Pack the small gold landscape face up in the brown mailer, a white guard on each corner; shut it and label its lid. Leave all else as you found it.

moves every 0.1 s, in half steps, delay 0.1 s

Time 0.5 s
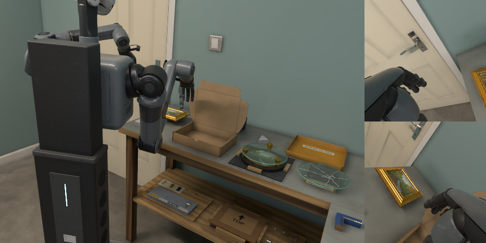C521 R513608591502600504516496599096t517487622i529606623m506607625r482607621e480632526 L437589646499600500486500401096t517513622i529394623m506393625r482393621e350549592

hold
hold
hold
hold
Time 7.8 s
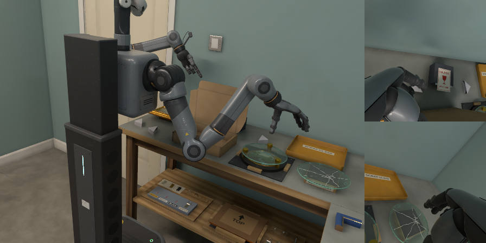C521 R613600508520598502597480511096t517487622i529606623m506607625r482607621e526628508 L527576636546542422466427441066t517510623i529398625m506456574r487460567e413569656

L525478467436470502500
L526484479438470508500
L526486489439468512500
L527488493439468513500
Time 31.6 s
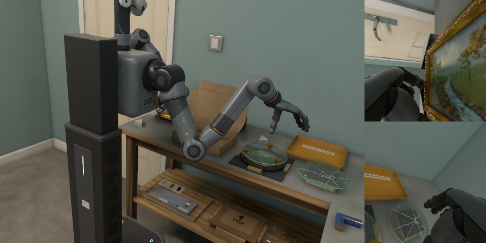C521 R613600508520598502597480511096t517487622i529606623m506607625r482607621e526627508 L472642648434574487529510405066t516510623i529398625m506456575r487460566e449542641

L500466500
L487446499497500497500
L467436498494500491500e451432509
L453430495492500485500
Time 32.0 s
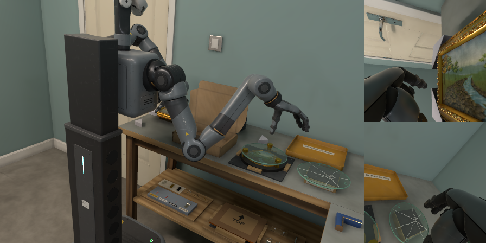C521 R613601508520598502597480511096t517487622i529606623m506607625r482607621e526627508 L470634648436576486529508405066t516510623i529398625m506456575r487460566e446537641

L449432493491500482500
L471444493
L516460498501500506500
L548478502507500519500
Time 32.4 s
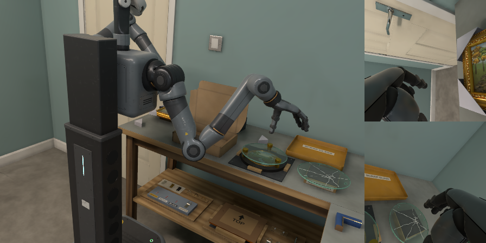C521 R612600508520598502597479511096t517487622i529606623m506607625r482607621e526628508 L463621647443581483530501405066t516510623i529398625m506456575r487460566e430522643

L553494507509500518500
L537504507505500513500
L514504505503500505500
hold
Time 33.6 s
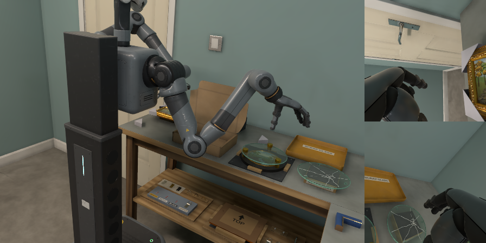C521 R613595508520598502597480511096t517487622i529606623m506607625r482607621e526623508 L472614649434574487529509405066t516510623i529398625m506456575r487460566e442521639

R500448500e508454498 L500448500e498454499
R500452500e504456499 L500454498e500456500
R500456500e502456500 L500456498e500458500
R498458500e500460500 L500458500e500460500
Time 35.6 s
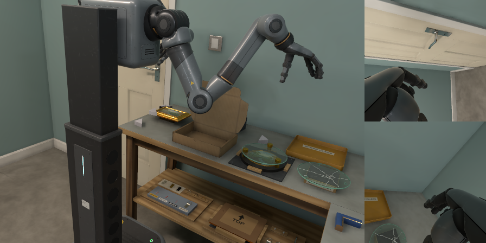C521 R613549508520598502597480511096t517487622i529606623m506607625r482607621e527578508 L472568648435575487529509405066t516510623i529398625m506456575r487460566e442476639

R500492500e498490500 Le502490500
hold
hold
hold
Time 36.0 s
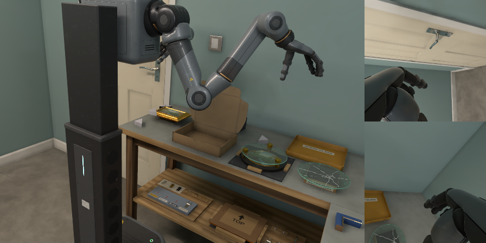C521 R613548508520598502597480511096t517487622i529606623m506607625r482607621e526575508 L472567649434574487529509405066t516510623i529398625m506456575r487460566e443473639

hold
hold
B496500493
B488500480
R499498494 B479501463
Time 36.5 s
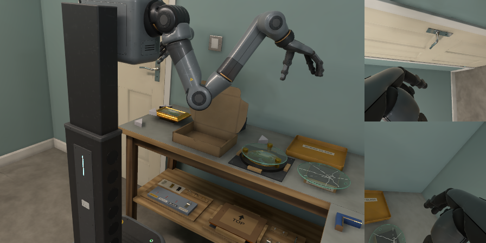C521 R613548507520598502597480511096t517487622i529606623m506607625r482607621e526575507 L472567648434574488529509405066t516510623i529398625m506456575r487460566e443473638

L499494490 B472501448
B466502439
R495498489 B461502433
R495498497 B459503429
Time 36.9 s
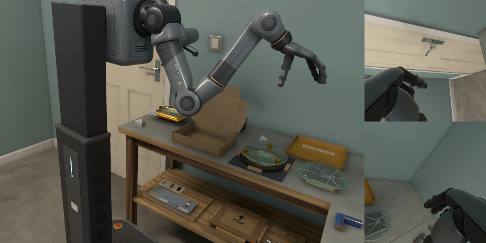C521 R600548473520598499598480497096t517487622i529606623m506607625r482607621e514575486 L481567633433574497515509402066t516510623i529398625m506456575r487460566e450473628

L497500503 B460503429
B462503434
B466502443
B472502453
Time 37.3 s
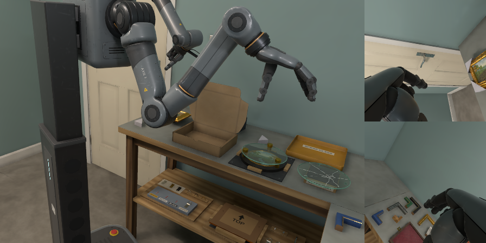C521 R571548425520598495595480476096t517487622i529606623m506607625r482607621e490575457 L490566607434574512493510401066t516510623i529398625m506456575r487460566e459473609

B479501465
R504498509 L502502508 B487501479
B496501492
R509500510 B503500491
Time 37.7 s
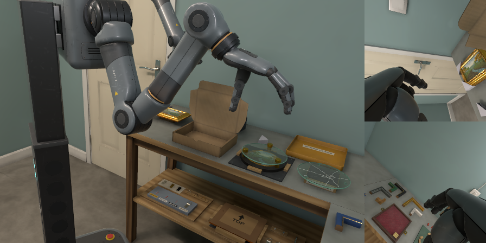C521 R552547403519598493591479465096t517487622i529606623m506607625r482607621e475575444 L491566593436575519482510402066t516510623i529398625m506456575r487460566e461473599

L504504507 B509500478
R504502499 L504502501 B514500461
R500502492 B517500448
B521499437
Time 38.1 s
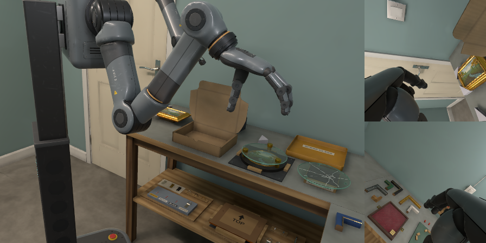C521 R549547399519598491590479461096t517487622i529606623m506607625r482607621e475575442 L499567592437575522477509403066t516510623i529398625m506456575r487460566e469473598

R499502494 B524499430
L502500500 B526498425
B526498423
B527498424
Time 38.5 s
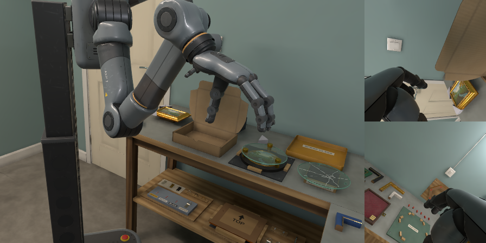C521 R534548377517598488580480444096t517487622i529606623m506607625r482607621e469575435 L523566576443575534458509410066t516510623i529398625m506456575r487460566e494473589

R498500499 B526498427
B523498433
B520499442
B517499454
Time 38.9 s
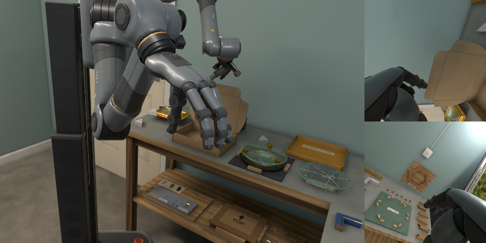C521 R512548359514598485566480428096t517487622i529606623m506607625r482607621e462575430 L545567555451574546440509421066t516510623i529398625m506456575r487460566e520473574

R499498504 B512499467
L497500505 B507499480
R501496504
L497498505
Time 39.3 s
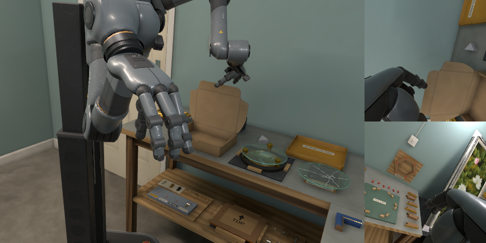C521 R500548351512598484557480421096t517487622i529606623m506607625r482607621e458575427 L554567543457574551431509428066t516510623i529398625m506456575r487460566e531473564

R499498502
hold
L500500500
hold
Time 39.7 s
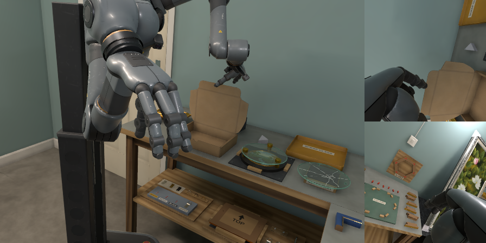C521 R500547352512598483558480421096t517487622i529606623m506607625r482607621e458575427 L554566544457575551431509428066t516510623i529398625m506456575r487460566e531473565

hold
hold
B500500500
L499502502
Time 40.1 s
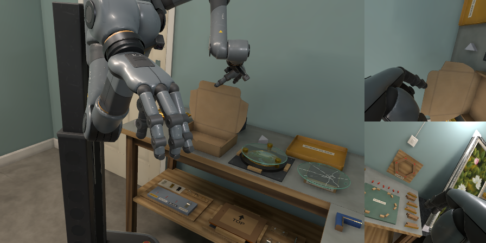C521 R501547352512598483558480421096t517487622i529606623m506607625r482607621e458575427 L554566544457574551431509428066t516510623i529398625m506456575r487460566e531473565

L499508504498498500500
L500518508496496501500e508514515
L499530513494496501500e513526526
L497542519492494502500e515536533
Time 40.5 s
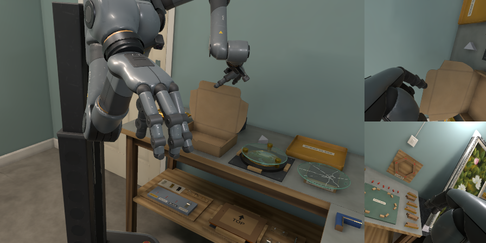C521 R501547352512598484558480421096t517487622i529606623m506607625r482607621e458575427 L553568544456575549432508427066t516510623i529398625m506456575r487460566e532474566

L492554527488490503500e515542542
L488564532486488503500e513550552
L483572537486486503500e511558559
L478580543486482503500e507568566
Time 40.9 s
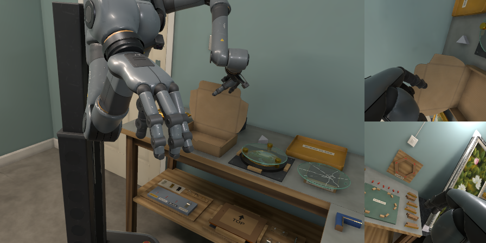C521 R501547352512598484558480421096t517487622i529606623m506607625r482607621e458575427 L552580549451577540437501422066t516510623i529398625m506456575r487460566e535483575

L472588551486478502500e500574572
L461594557488476501500e492578574
L450598562488476503500e482580581
L439598569490474502500e469580587
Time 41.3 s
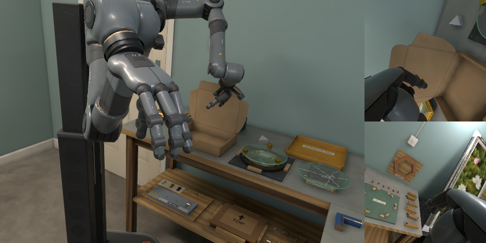C521 R501547352512598484558480421096t517487622i529606623m506607625r482607621e458575427 L545599559444579524451492413066t516510623i529398625m506456575r487460566e535499591

Re500502500 L428598574492470500500e458578585
L418594577496468501500e445576584
L409588581498470500500e437566578
L398584586500470500500e429558576
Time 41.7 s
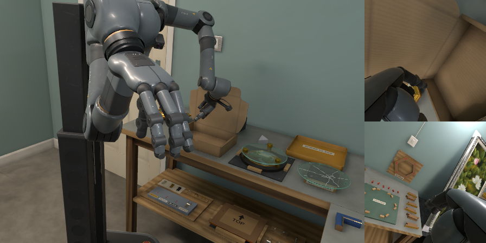C521 R501547352512598483558480421096t517487622i529606623m506607625r482607621e458574427 L529620574440579507471486405066t517510623i529398625m506456575r487460566e526516609

L390572586502470500500e421548572
L384562586506472500500e416538567
L379550585509474502500e414528559
L378538579511476501500e418514552
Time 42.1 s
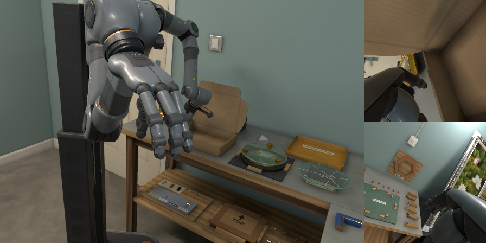C521 R501547352512598484558480421096t517487622i529606623m506607625r482607621e458575427 L505637593439579495493488401066t517510623i529398625m506456575r487460566e509527625

L383528573511478501500e423504545
L386520571513480501500e425502538
L395510564513484501500e432494532
L405502557511486501500e442490525
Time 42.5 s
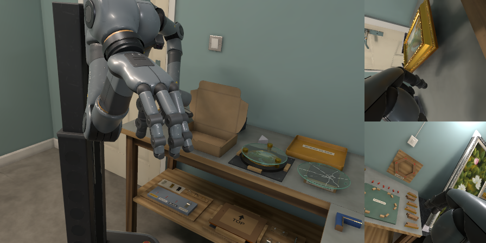C521 R501547352512598483558480421096t517487622i529606623m506607625r482607621e458575427 L479643609439579491510496401066t517510623i529398625m506456575r487460566e492529635

L415498549509488502500e451490519
L430494541509492502500e460488514
L444492533509494502500e468490510
L458494523
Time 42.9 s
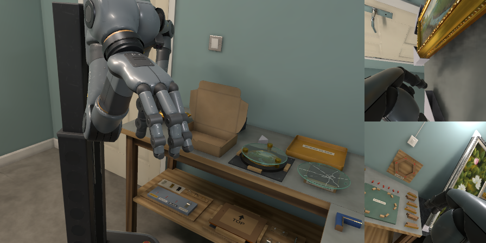C521 R501547352512598483558480421096t517487622i529606623m506607625r482607621e458575427 L460643620439579491519503402066t517510623i529398625m506456575r487460566e480527640

L472496513502498501500
L485498506502498501500
hold
hold
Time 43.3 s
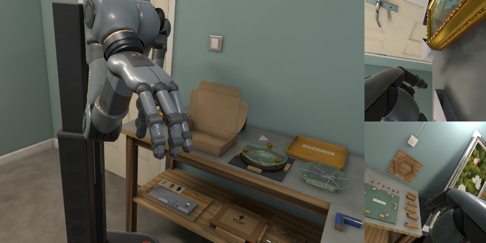C521 R501547352512598483558480421096t517487622i529606623m506607625r482607621e458575427 L454642624439579492521507402066t516510623i529398625m506456575r487460566e477525641

hold
hold
hold
L503516497
L505530495
